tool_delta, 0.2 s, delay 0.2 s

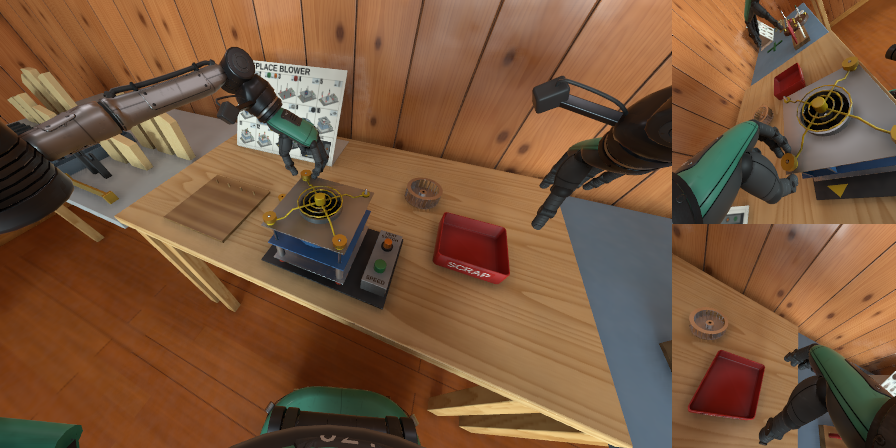R 349 261 275, 0 100 0, 63 0 78, 96, tips 15 -12 123, 21 106 124, 4 106 125, -13 107 122, -28 104 102. L -77 315 441, 0 100 2, -100 0 9, 32, tips 15 -23 124, 24 -71 125, 7 -70 125, -10 -41 66, -21 -39 60. Base. Head 4 41. Camera 482, -1 75 66, 100 1 0

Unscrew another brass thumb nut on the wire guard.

R499500500500500500500 L501499501500501591501t500500500m500501500l500500500 B500500500
